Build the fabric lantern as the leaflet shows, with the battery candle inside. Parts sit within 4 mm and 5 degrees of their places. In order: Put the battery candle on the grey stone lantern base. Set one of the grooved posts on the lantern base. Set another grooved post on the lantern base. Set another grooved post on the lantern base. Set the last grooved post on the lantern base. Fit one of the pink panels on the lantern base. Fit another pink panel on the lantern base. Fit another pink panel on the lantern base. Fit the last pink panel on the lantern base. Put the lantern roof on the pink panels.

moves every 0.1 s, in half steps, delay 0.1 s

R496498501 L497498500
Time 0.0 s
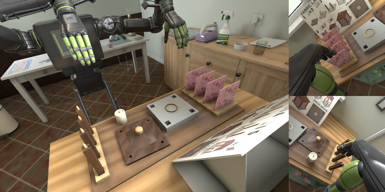C536 R442538374501600500546500411096t515488623i521606624m504606625r487607622l472604602e362500362 L527553424500600501454499589096t515512623i521394624m504394625r487393622l472396602e512544509

B501503500
L497496502 B502510500
R501498502 B505520500
B507530500
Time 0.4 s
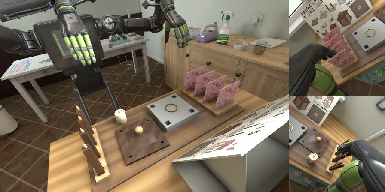C536 R444538375501600500546500411096t515488623i521606624m504606625r487607622l472604602e364500362 L528552424500600501454499589096t515512623i521394624m504394625r487393622l472396602e514544510

B509539500
L507502502 B511545500
B513550500
B513553500
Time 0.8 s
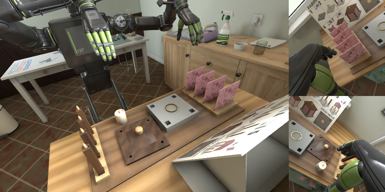C536 R463538379501600500546500411096t515488623i521606624m504606625r487607622l472604602e380500366 L547553429500600501454499589096t515512623i521394624m504394625r487393622l472396602e530544514

B513555500
B513554500
B512552500
B511547500
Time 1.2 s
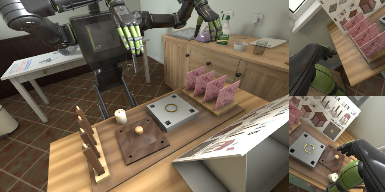C536 R487538385501600500546500411096t515488623i521606624m504606625r487607622l472604602e403500372 L571553435500600501454499589096t515512623i521394624m504394625r487393622l472396602e553544519

B510541500
B508533501
B506524500
B503514500
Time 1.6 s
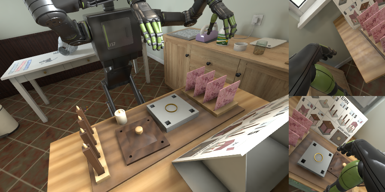C536 R503538389500600500546500411096t515488623i521606624m504606625r487607622l472604602e421500376 L588553439500600501454499589096t515512623i521394624m504394625r487393622l472396602e571544524

hold
hold
hold
hold
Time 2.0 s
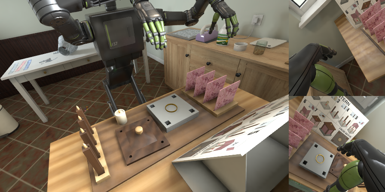C536 R504538390501600500546500411096t515488623i521606624m504606625r487607622l472604602e424500377 L589552440500600501454499589096t515512623i521394624m504394625r487393622l472396602e575544525

hold
hold
hold
hold
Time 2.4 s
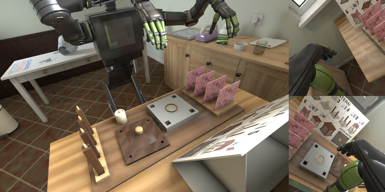C536 R505538390501600500546500411096t515488623i521606624m504606625r487607622l472604602e425500377 L590553440500600501454499589096t515512623i521394624m504394625r487393622l472396602e575544525

hold
Lm500503500
R498498501 Li498500500m500520498r500513502l500503502
Li496500500m500547483r501546492l502524507
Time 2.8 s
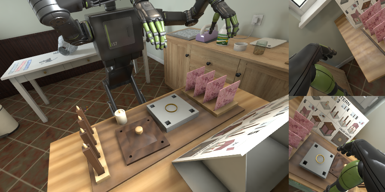C536 R505538390501600500546500411096t515488623i521606624m504606625r487607622l472604602e425500377 L589552440500600501454499589096t515512623i521394624m504396625r487393622l472396602e575544525

L498498501i495500500m502556459r502561468l506556494
Lm502540454r502551450l507562465
Li498500500m502517466r501521456l505539454
Lr501505474l502511463
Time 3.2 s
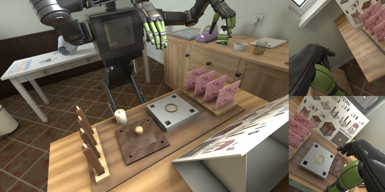C536 R505538390501600500546500411096t515488623i521606624m504606625r487607622l472604602e425500377 L589553440500600501454499589072t515512623i516396624m506455583r490459583l478459586e575544525

Ll500500487
L497498500t500498501i499502501m500500499r501501496l500499494
R484498495 L483500491500502500500t500488501i499511501r500500498
R466498486 L463504478498504501500i500512501
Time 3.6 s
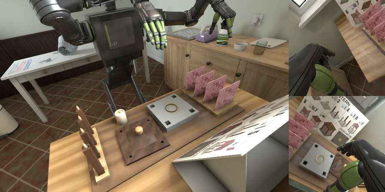C536 R505538390501600500546500411096t515488623i521606624m504606625r487607622l472604602e425500377 L589553439500600501454499589070t515511623i515396624m506457575r490460567l478462561e575544525

R445498474 L440508465497506502500t500490502i500508501e507496482
R429498466 L425510454498508504500t500488501i500509502m500500498r500500499l501500499e512526453
R416498459 L411514443498512507500t500502499i500502500m500500499r501500500l501500500
R405498452 L400518436496518508500t500502498r500500501
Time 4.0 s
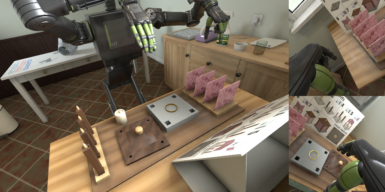C536 R490538382501600500546499411096t515488623i521606624m504606625r487607622l472604602e409502373 L574556429496600499460499592047t515496626i515411627m506457573r490460566l479461559e577547516

R395498449 L393520433497522510500t500502499m500500501r500500501
R393498449 L392518434496524511500t500499499
R393498449 L392518434496524511500t500487501i501513501m500500499r500500498l500500499
R393498449 L392520434497524512500t500499500i499500500m500500501r500500499l500500501
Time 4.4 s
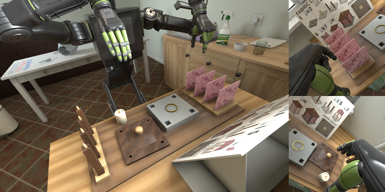C536 R471539372501600500546499411096t515488623i521606624m504606625r487607622l472604602e390507373 L554560416490599498475499597050t515498624i515409625m506457574r490460566l479461559e577555500

R395498449 L393520433497524512500i500498500l500500501
R395498449501500502500 L393522433497524512500m500500501r500500501l500500501
R402496452 L393520433499522511500
R414498457 L393520433499520508500
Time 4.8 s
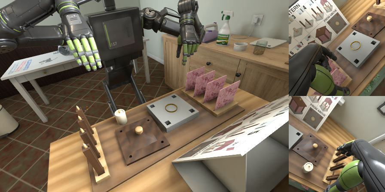C536 R448538360501600500546500411096t515488623i521606624m504606625r487607622l472604602e366515379 L530565401480598499492499600049t515497625i515409626m506457575r490460566l479461560e572563479

R432498467 L394520435499516508500
R450498478 L394522435499512508500
R470498488 L394522435498508504500
R489498496 L396520436
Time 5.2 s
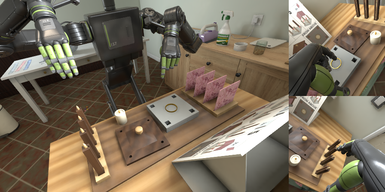C536 R434539353501600500546500411096t515488623i521606624m504606625r487607622l472604602e354521386 L507570386475597502504499600050t515498625i515409626m506457575r490460566l479461560e561568459

L396520436
L394520435498500501500
L394520435
R501496504 L396522436
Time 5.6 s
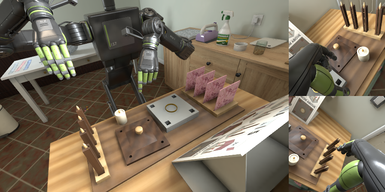C536 R433539353500600500546500411096t515488623i521606624m504606625r487607622l472604602e353521387 L484575371475597502505499600050t515498625i515409626m506457575r490460566l479461560e546569442

L404526440
L417530448e438486462
L441536462e468478474
L470538480e494482489
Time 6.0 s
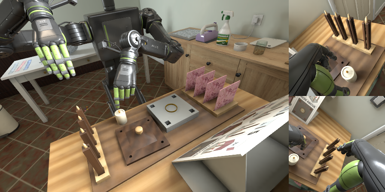C536 R433539353500600500546500411096t515488623i521606624m504606625r487607622l472604602e353521387 L463581359475597503505499600050t515498625i515409626m506457575r490460566l479461560e529566431

L492530493e506490498
L502514499
hold
hold
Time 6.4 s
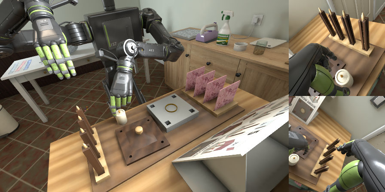C536 R433538353500600500546500411096t515488623i521606624m504606625r487607622l472604602e353521387 L461587357474597502505499600050t515498625i515409626m506457575r490460566l479461560e529564429

hold
hold
hold
R504496505 L504496505
hold
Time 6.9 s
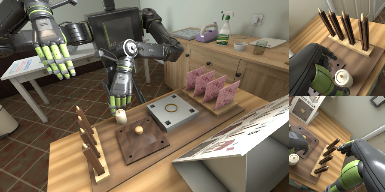C536 R433538353500600500546500411096t515488623i521606624m504606625r487607622l472604602e353521387 L461587357474597502505499600050t515498625i515409626m506457575r490460566l479461560e529564430

hold
R501496504
hold
L502500503t500496500i500503500
L502512503
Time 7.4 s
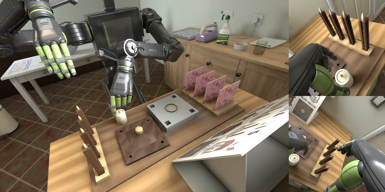C536 R433538353500600500546500411096t515488623i521606624m504606625r487607622l472604602e353521387 L461587357474597502505499600050t515498625i515409626m506457575r490460566l479461560e529564430

L504528505t500496500i500503500
L502540503t500496500i500503500
L504542502t500496500i500503500
L502538503t500496500i500503500
